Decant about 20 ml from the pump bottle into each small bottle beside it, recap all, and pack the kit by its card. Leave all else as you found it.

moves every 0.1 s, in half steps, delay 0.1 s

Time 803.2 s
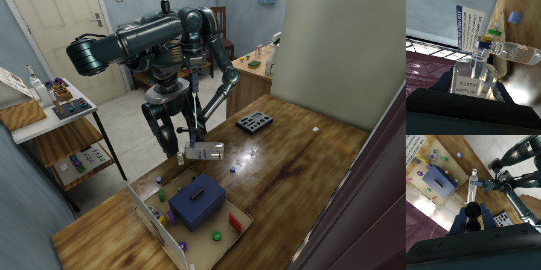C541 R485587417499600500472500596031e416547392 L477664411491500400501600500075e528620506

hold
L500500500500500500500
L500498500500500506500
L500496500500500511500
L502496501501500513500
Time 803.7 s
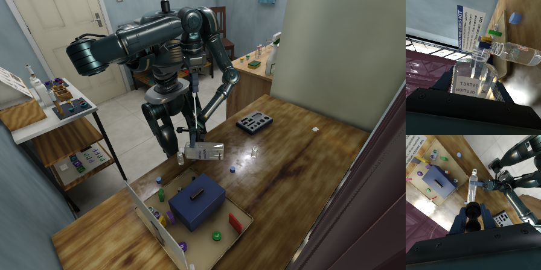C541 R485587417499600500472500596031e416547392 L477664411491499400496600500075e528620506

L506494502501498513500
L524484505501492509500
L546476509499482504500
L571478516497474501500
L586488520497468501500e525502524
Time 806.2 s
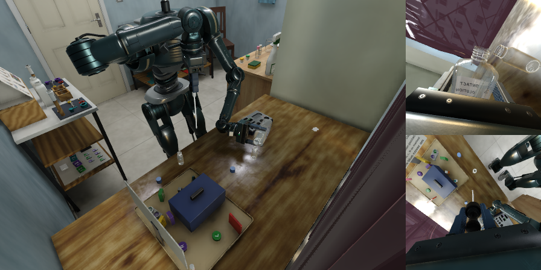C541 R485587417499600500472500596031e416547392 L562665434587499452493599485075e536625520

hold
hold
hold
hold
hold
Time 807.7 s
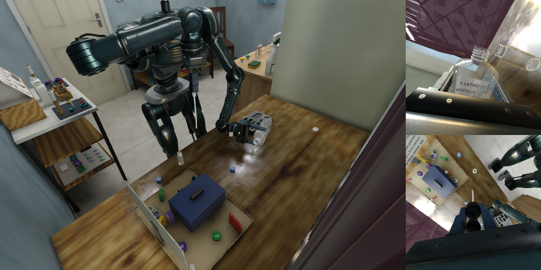C541 R485587417499600500472500596031e416547392 L562664434587500452495600492075e537624520

L501496498513500494500
L500496500511500494500
L500496500508500495500
L500498500506500496500
L500498500506500496500
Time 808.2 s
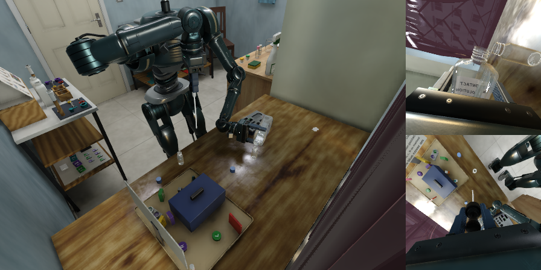C541 R485587417499600500472500596031e416547392 L562664434588500452500600499075e537624520

L500498500505500498500
hold
L500500500503500499500
hold
hold
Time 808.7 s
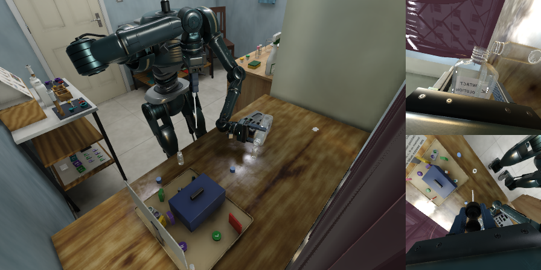C541 R485587417499600500472500596031e416547392 L562664434587500452501600502075e538624520

hold
hold
hold
hold
hold
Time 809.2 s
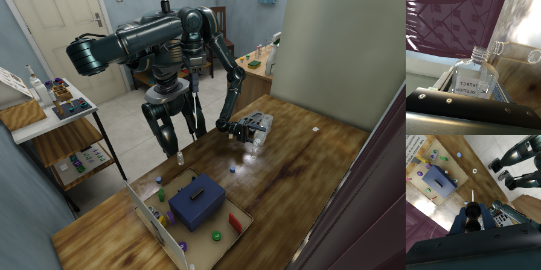C541 R485587417499600500472500596031e416547392 L562664434587500452501600502075e538624520

hold
hold
hold
hold
L501498498
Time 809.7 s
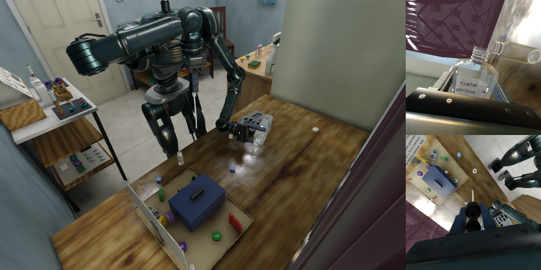C541 R485587417499600500472500596031e416547392 L562664434587500452501600502075e538624520

L501498498503500499500
L500496500503500497500
L500496500503500497500
L500498500
hold
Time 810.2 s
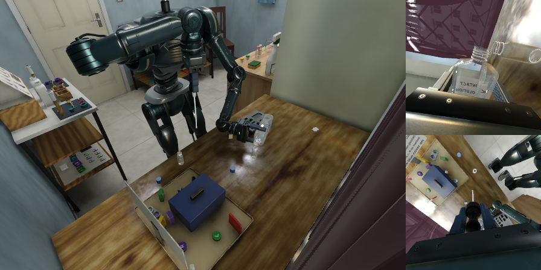C541 R485587417499600500472500596031e416547392 L562663434588500452502600504075e538623520

hold
hold
hold
L500498500505500498500
L500496500508500497500
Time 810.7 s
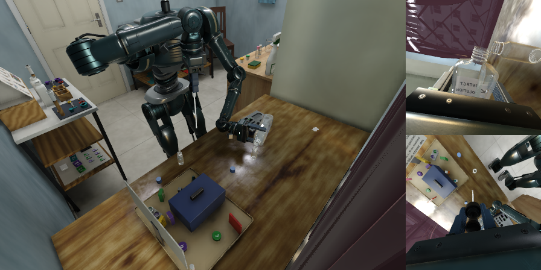C541 R485587417499600500472500596031e416547392 L562663434587500452502600505075e538623520

hold
L500498500503500499500
L500498500
hold
hold
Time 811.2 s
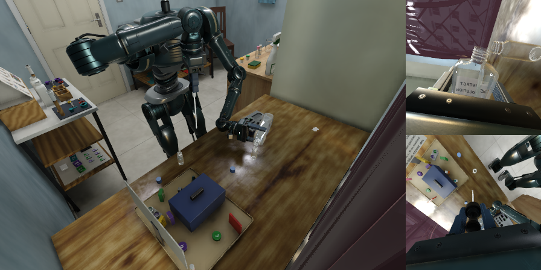C541 R485587417499600500472500596031e416547392 L562663434587501452503600507075e538623520

hold
hold
L500498500501500498500
hold
hold
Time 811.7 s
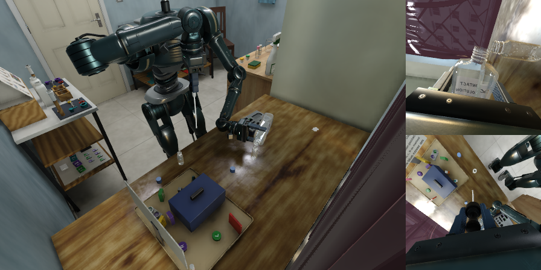C541 R485587417499600500472500596031e416547392 L562663434587500452504600507075e538623520

hold
hold
L500500500503500499500
L500498500
hold
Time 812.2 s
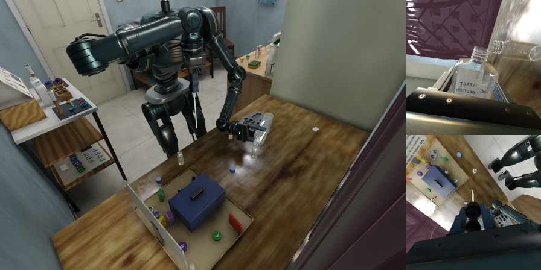C541 R485587417499600500472500596031e416547392 L562663434587500451504600508075e538623520

hold
hold
hold
hold
hold
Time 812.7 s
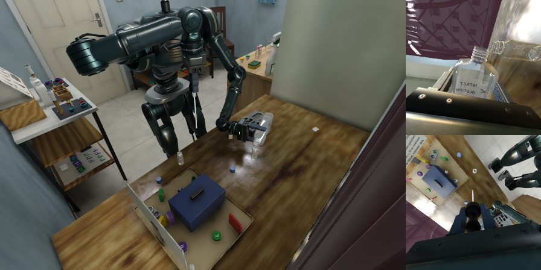C541 R485587417499600500472500596031e416547392 L562662434587500452504600508075e538623520

L500500500503500499500e504494495
hold
hold
hold
hold
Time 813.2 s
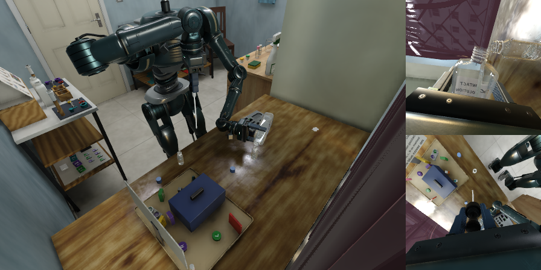C541 R485587417499600500472500596031e416547392 L562663434587500452505599509075e539622519

hold
L500498500
hold
hold
hold
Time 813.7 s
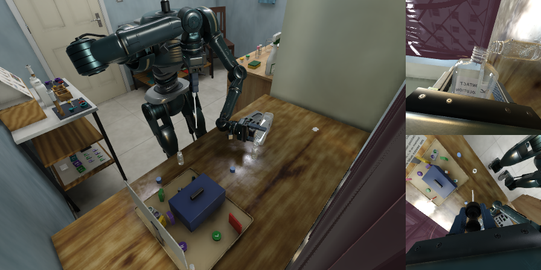C541 R485587417499600500472500596031e416547392 L562662434587500452505599509075e539622519

hold
hold
L500498500501500498500
L500498500503500499500
hold
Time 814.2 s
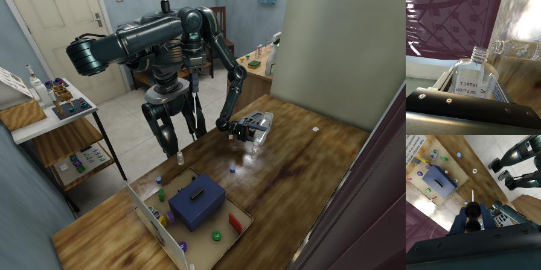C541 R485587417499600500472500596031e416547392 L562662434587500452505599510075e539622519

hold
hold
hold
hold
hold
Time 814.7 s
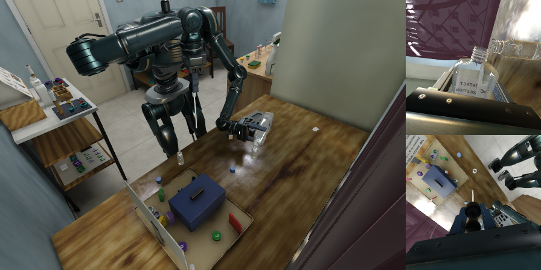C541 R485587417499600500472500596031e416547392 L562662434587500452505599510075e539622519

L499500502501500498500
hold
hold
hold
hold
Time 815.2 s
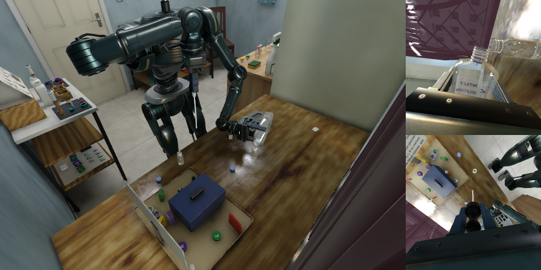C541 R485587417499600500472500596031e416547392 L562662434587500452506599510075e539622519

hold
L500504500492500503500
L500508500486500508500
L500506500489500506500
hold
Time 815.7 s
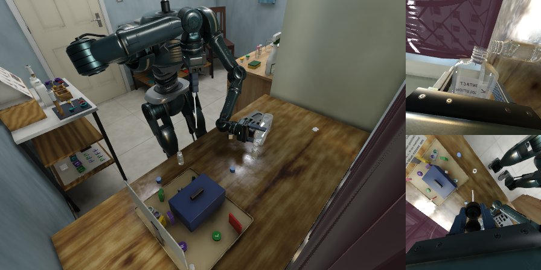C541 R485587417499600500472500596031e416547392 L562663434587500452502600504075e538623519

hold
hold
hold
hold
hold
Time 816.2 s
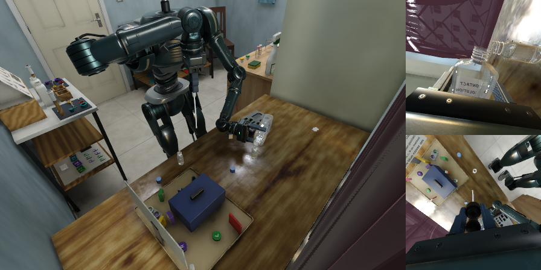C541 R485587417499600500472500596031e416547392 L562663434587500452502600503075e538623519

hold
hold
hold
hold
hold
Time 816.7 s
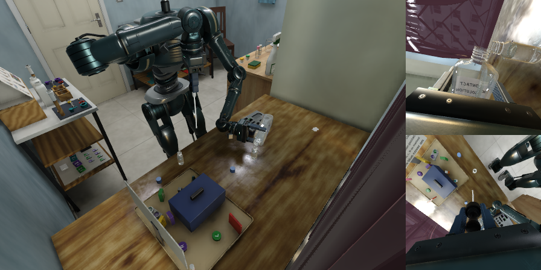C541 R485587417499600500472500596031e416547392 L562663434587500452502600504075e538623519

hold
hold
hold
hold
hold
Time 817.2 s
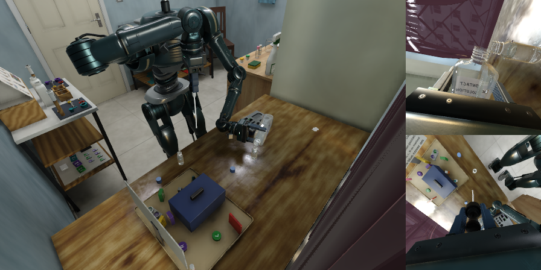C541 R485587417499600500472500596031e416547392 L562663434587500452502600504075e538623519

L500500500500500500500
L500500500494500504500
L500498500486500508500
L499498502484500509500
L499496502484500509500
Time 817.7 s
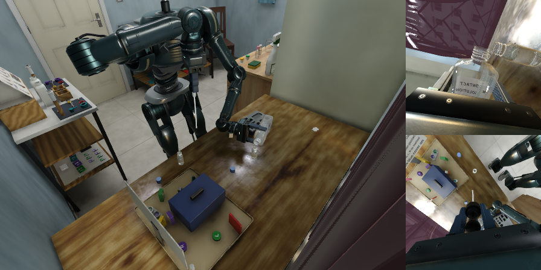C541 R485587417499600500472500596031e416547392 L562663434588500452497600496075e538623520

L496480500490500505500
L490464498494502504500
L478464496491510514500
L466474493481516527500
L457484490476520534500
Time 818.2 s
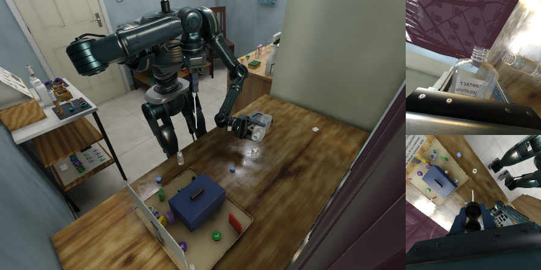C541 R485587417499600500472500596031e416547392 L556656433583507444480596483075e543622524

L449488487476522536500
L447490488476524534500
L447490488476522534500
L446490490476522536500
L444490489476522536500
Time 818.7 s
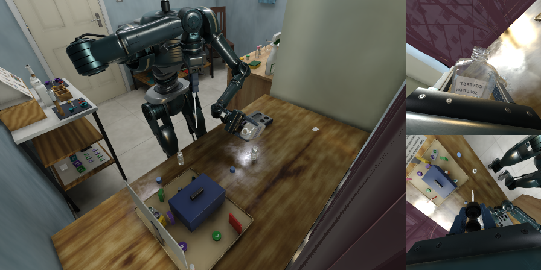C541 R485587417499600500472500596031e416547392 L544654431568517428449581471075e546622530

L446488490476522534500
L447486488476522534500
L446486490476524536500e507498515
L444488489476524536500e505500515
L444486489476522536500e501504513
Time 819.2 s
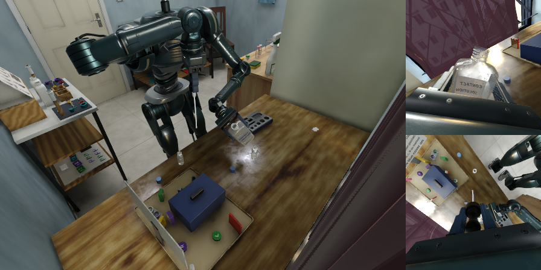C541 R485587417499600500472500596031e416547392 L529651428545517412420552469075e547623535

L445486492476522534500e497508514
L445484492476522534500e497506514
R505498504 L445484492476522536500e494508510
R528500517 L443484491476522536500
R556500532 L447488493476522534500
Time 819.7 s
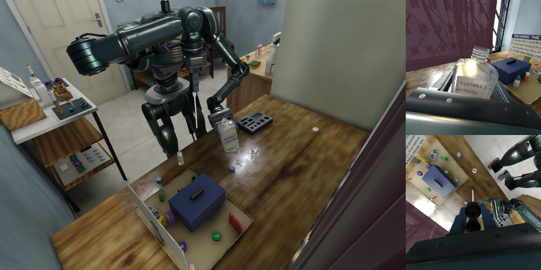C541 R487587418499600500472500596031e419547392 L515647426523508403404517479075e545625538

R577500544 L459502495481518527500
R583500547e589482515 L473518498488512519500
R579500545e584480521 L485530499494506510500
R569500539 L494534500
R544500525499500497500 L500522500
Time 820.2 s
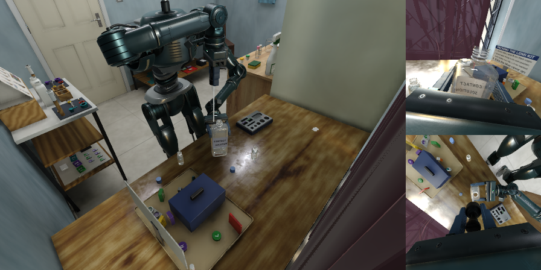C541 R507587430499600500472499596031e441542396 L508652425512500401401500488075e541628539

L500508500
hold
hold
hold
hold
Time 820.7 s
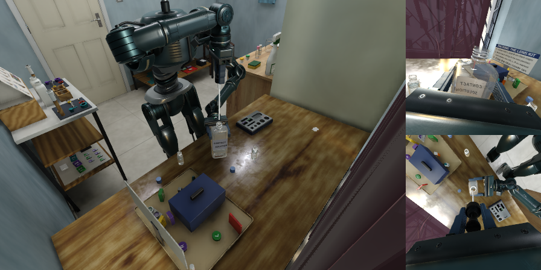C541 R509587431500600500472500596031e442542397 L508652425513500401401501487075e541629539

hold
hold
R501514503
R502530505
R500550504
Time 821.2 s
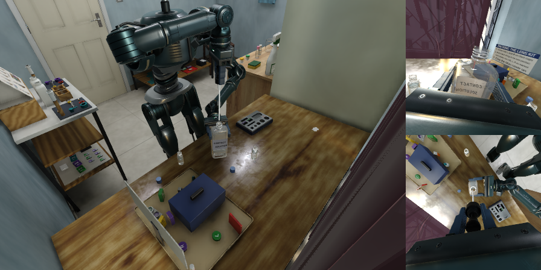C541 R509590431500600500472500596031e443543397 L508652425513500401401501487075e541629539

R499566502
R498576499
R499582497e503532493
R499582497e502530494
R499584497
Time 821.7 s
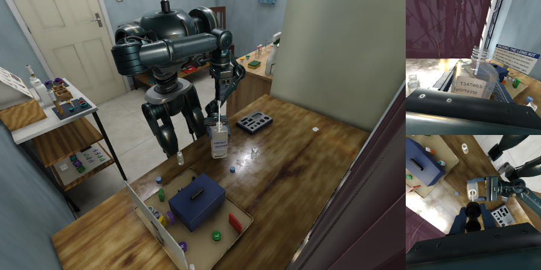C541 R509609431500600500472500596031e444552395 L508652425513500401401501487075e541628539

R499580497
R499574497
R498558499
R500542500
R500534500
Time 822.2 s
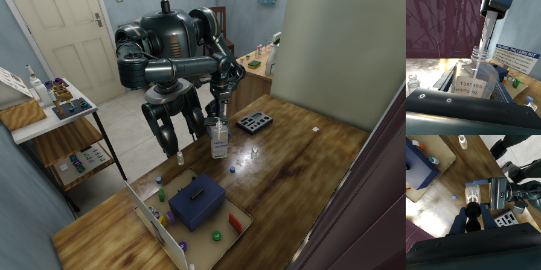C541 R509627431500600500473500596031e444560394 L508652425513500401401501487075e541629539

R501534498
R498534499
R500530500
R500518500
hold
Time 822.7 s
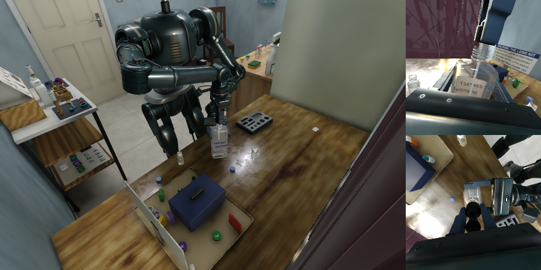C541 R509634431500600500473500596031e445564394 L508652425513500401401501487075e541629539

hold
R500500500
hold
hold
R503500499
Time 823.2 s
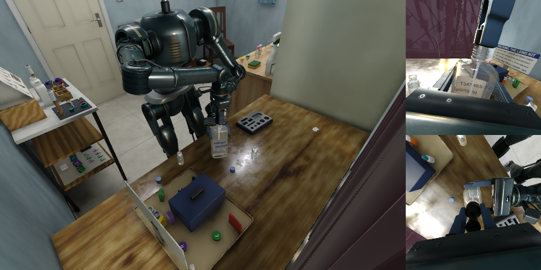C541 R509634431500600500473500596031e445564394 L508652425513500401401501487075e541629539

R503504499
R502508501
R500512500
R500512500
R500512500
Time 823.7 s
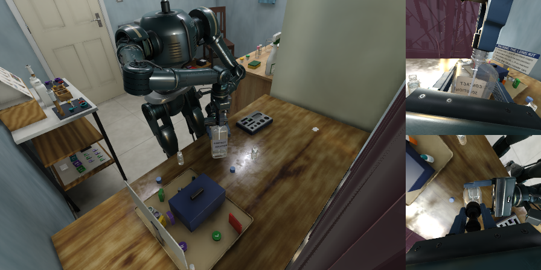C541 R509637431500600500473500596031e446566394 L508652425513500401401501487075e541629539

R500510500
R500512500
R500510500
R500500500 L500500500
hold
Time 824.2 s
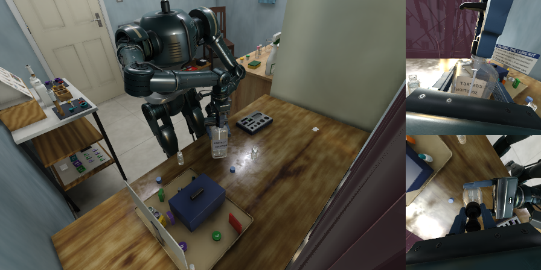C541 R509638431500600500473500596031e446566394 L508652425513500401401501487075e541629539

hold
hold
hold
hold
R500500500500544500500
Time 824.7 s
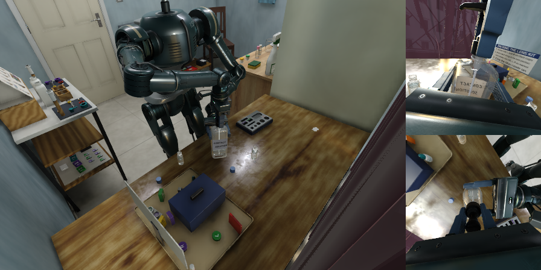C541 R509638431500600500473500596031e446566394 L508652425513500401401501487075e541629539

R500500500498590499500
R500500500498610499500
R500500500498612499500
R500500500498612499500e502500501
R500500500498612499500
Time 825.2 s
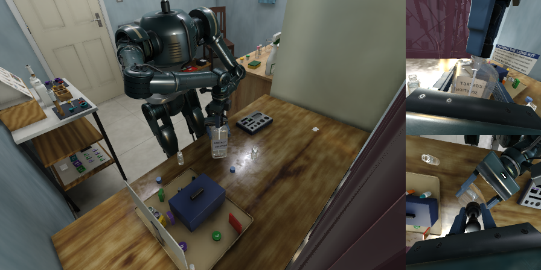C541 R509638431500600500559500581031e445568394 L508652425513500401401500487075e541629539

R499500502497614501500
R499500502497612501500
R499502502497612501500
R499502502500612500500e502500501
R499502502500612500500
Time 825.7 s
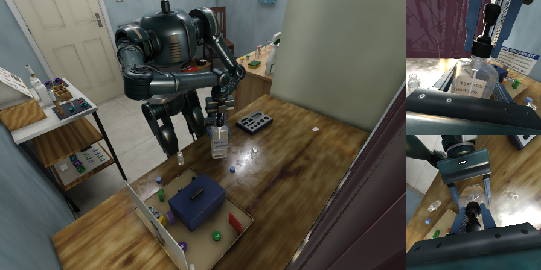C541 R509638431501600500600499493031e445569394 L508652425513500401401499487075e541629539

R501502503499612502500
R501502503499612502500
R501502503499612502500
R499502502500612500500e502502501
R499502502500612500500
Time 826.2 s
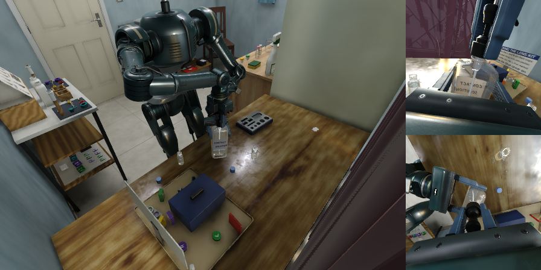C541 R509638431501600499538499407031e445570394 L509652425513500401401499487075e541629539

R501502503502612501500
R502502501502612501500
R502502501502612501500
R502502501502612501500e504500501
R502502501502612501500
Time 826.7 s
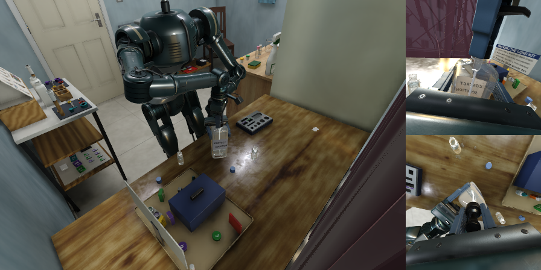C541 R509639431500600499451500413031e445571394 L509652425513501401401499487075e541629539

R501502503500612500500
R502500501500612500500
R502500501500612500500
R502500501501612498500
R502500501501612498500
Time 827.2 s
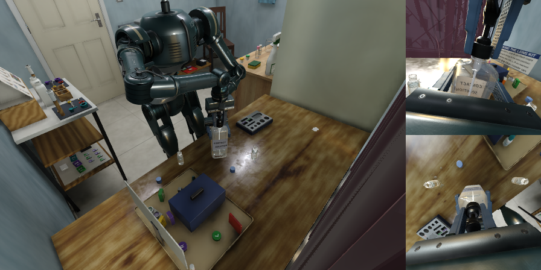C541 R509639431500600499400500495031e445573394 L508652425513501401401500487075e541629539

R502500501500614500500e500504500
R503500499500606500540
R502500501500566500540
R500500500500526500540
R498502499500504500540
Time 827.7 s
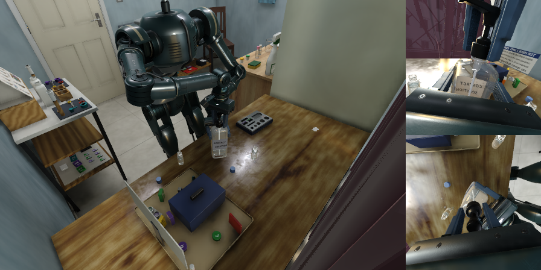C541 R509639431499600500421500562051e445574394 L508652425513501401401501487075e541629539

R498500499500500500540
R500500500500500500538
hold
hold
hold
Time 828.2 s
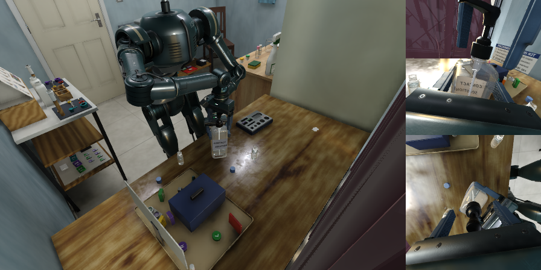C541 R509639431500600500421500562096e445574394 L508652425513501401401501487075e541629539

hold
hold
hold
R500500500502456501500
R500500500502414501500
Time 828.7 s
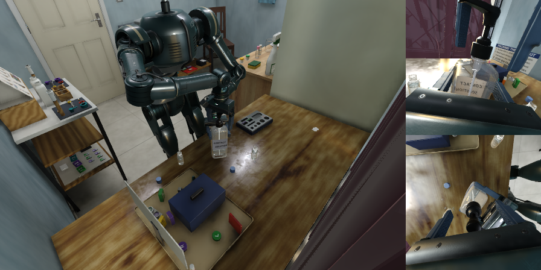C541 R509639431499600500415500553098e445574394 L508652425513501401401500487075e541629539

R500500500502394501500
R500500500502394501500e499488497
R500500500502394501500
R500500500500394500500
R500500500500394500500
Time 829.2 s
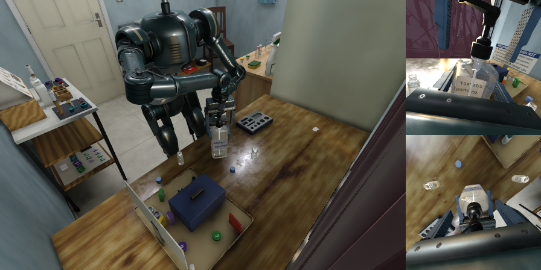C541 R509639431500600500412500453098e445572394 L508652425513501401401500487075e542629539

R500500500502394501500
R500500500502392501500e500492500
R500500500502394501500
R500500500502394501500
R498502499502392501500
